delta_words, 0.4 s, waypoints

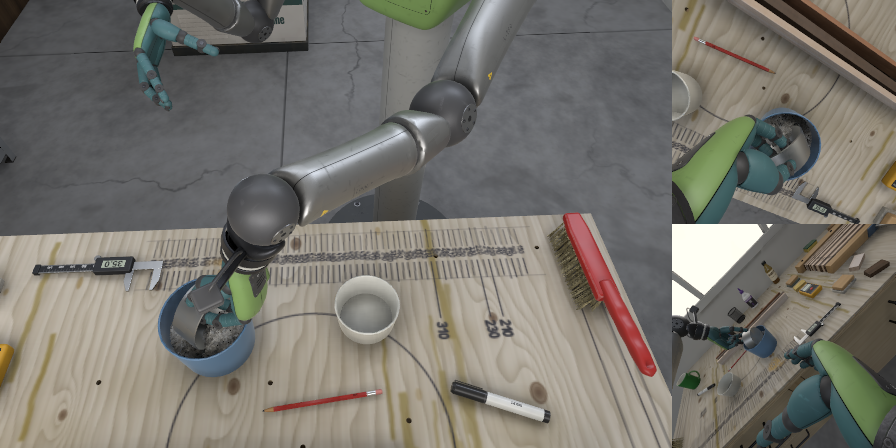R -261 474 658, 76 38 -53, -64 26 -72, 96, tips 15 -12 123, 21 106 124, 4 106 125, -13 107 122, -28 104 102. L -203 561 283, -83 53 20, -46 -83 31, 0, tips 20 -43 122, 26 -58 125, 1 -53 123, -10 -43 56, -22 -42 51. Camera 696, -2 81 59, 100 3 0

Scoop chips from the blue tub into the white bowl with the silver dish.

R right 0 L left 13 down 3 away 12 tipnear 12 cw 6 tipright 13t495474486i494518491m504514491r500501500l501501501
